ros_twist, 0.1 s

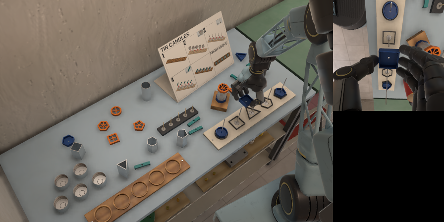R 563 -193 195, 0 0 -100, 99 16 0, 44, tips 0 -34 176, 30 32 178, 0 33 178, -30 31 178. Base. Camera -69 531 1349, 52 -27 -81, -46 -89 0

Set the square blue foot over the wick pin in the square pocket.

twist: {linear: {x: -0.007, y: 0.027, z: -0.021}, angular: {x: 0.00, y: 0.00, z: 0.00}}
gripper: {position: 0.030}
thumb: {thumb_x: 0.000, thumb_y: 0.000, thumb_z: 0.000}
index: {index_x: 0.000, index_y: 0.000, index_z: 0.000}
middle: {middle_x: 0.000, middle_y: 0.000, middle_z: 0.000}
ring: {ring_x: 0.000, ring_y: 0.000, ring_z: 0.000}
cmd_vel: {linear: {x: 0.000, y: 0.000}, angular: {z: 0.00}}
